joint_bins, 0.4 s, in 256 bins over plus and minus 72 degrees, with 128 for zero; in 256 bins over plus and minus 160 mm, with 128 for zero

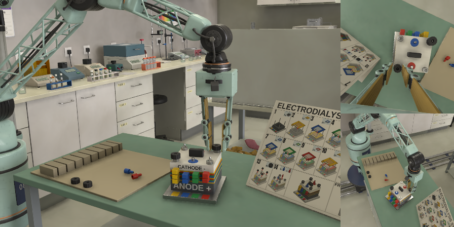R joints 12 46 69 0 65 88, 954 -199 989, 0 0 -100, -98 18 0, 37. Torso joints 36. Base. Camera 1005 -1465 1397, -15 96 -23, 99 15 -3

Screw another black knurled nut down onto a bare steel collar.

128 127 127 128 130 128 54 128 128 128 128
